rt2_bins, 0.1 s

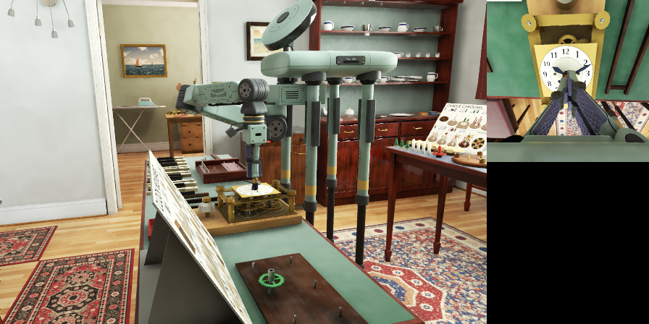R 408 392 152, 0 2 -100, 2 -100 -2, 0. Base. Camera 694 1397 415, -24 -95 -22, -97 25 -2

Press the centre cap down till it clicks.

0 128 128 127 128 128 128 255 128 128 128
